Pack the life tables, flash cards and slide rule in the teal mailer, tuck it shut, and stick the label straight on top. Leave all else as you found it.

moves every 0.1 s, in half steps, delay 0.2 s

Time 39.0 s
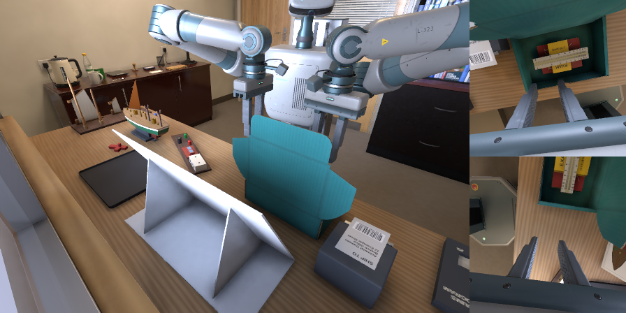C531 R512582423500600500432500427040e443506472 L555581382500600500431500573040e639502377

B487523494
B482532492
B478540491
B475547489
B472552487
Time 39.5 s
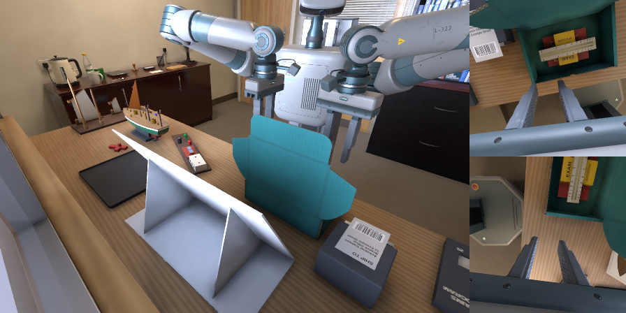C531 R523582423500600500430500428040e453506474 L565581382500600500433500574040e647502375

B470555486
B469557486
B469558486
B469557486
B470555487
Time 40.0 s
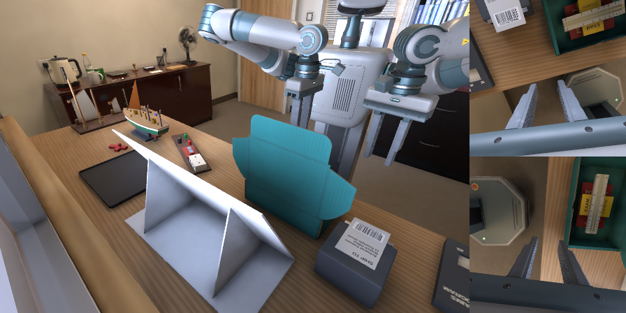C531 R552582421500600500427500432040e484506475 L592581378500600500437500578040e673502368

B472551488
B476545489
B479538491
B483530493
B488521494
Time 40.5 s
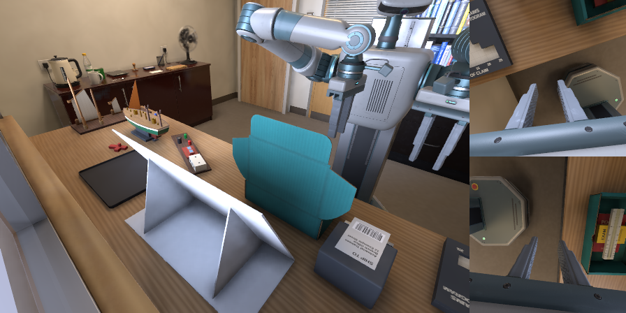C531 R579582418499600500424499435040e514506475 L617581373500600500441500580040e698502359

B494512497
hold
hold
hold
hold
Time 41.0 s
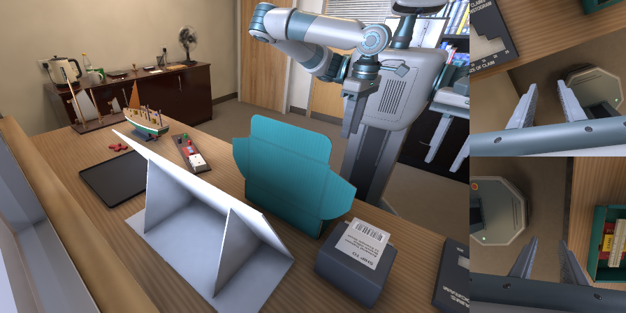C531 R586582417500600500423500436040e525506475 L624581371500600500442500581040e706502355

hold
hold
hold
hold
R485496500 L487494498500506500500
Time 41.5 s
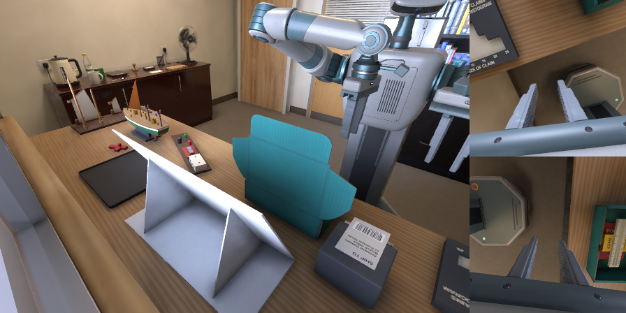C531 R587582417500600500423500436040e525506475 L624581371500600500442500581040e707502355

R467490495 L467488489500512500500
R431482487500498500500 L436478475500524500500
R401476482500496500500 L406470465498536501500
R374470477 L385464457498546501500e394494501
R363466476500496500500 L375458452498552501500e382496504
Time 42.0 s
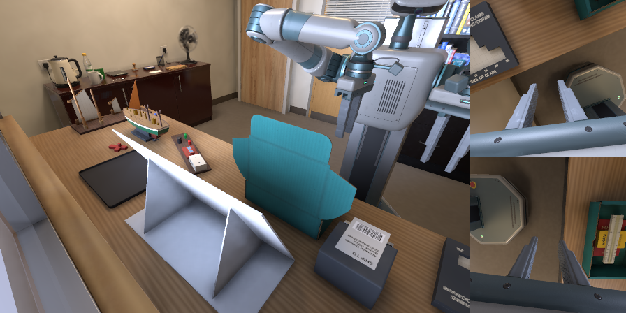C531 R580580415500600500423500436040e523507477 L618579368500600500449500586040e702502355

R361462475498496501500 L370454449498554501500e375500508
R361460475499496502500 L369454447498556501500e372508511
R359460475499496502500 L367454448499560502500e368510519
R358460474501494502500 L370454449499564502500
R358458474 L374458450499566502500
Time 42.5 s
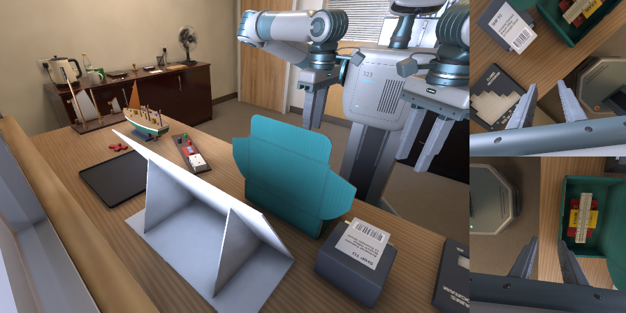C531 R551573409500600500425500434040e516511486 L591570358501600500485500599040e679501356

R360460471499494502500 L380464455498568501500
R363462468499494502500 L391476457496570501500
R364466464499494502500e514504464 L404488464496572501500e382534544
R368478458499492502500e524508447 L423500473497570503500e402532536
R380492455499492502500 L444510479499564502500e424530531
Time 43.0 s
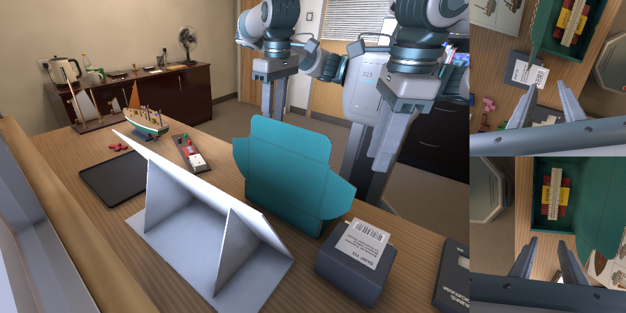C531 R521565403501600500428500431040e514513487 L565563348500600500533499594040e651506362

R411508460499492502500 L462514486499550502500e449528519
R443518471499494504500 L479516492498534501500
R474516483 L491510498498520501500
hold
L502500501
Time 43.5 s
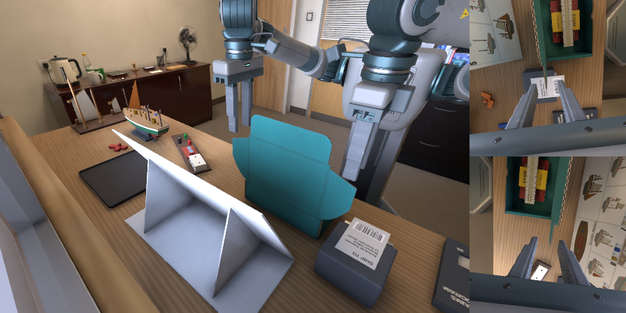C531 R501565395501600500432500427040e519515478 L555565344500600500566500575040e637511367

hold
hold
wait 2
R504498501
R506498498 L504498501
hold
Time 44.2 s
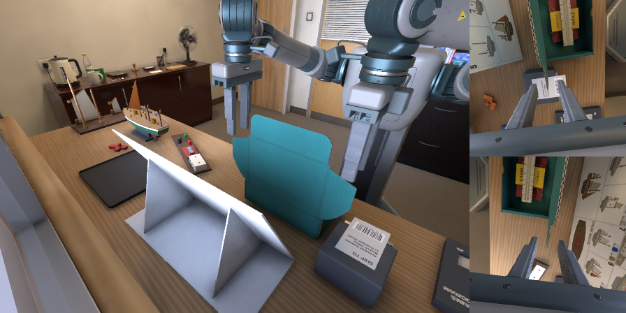C531 R500566394499600499432499427040e519516477 L555566344500600500568500573040e636512367

hold
hold
hold
R501514504501498498500 L503514503
R501530502501498498495 L501530504500500500495
R501548502 L501548502
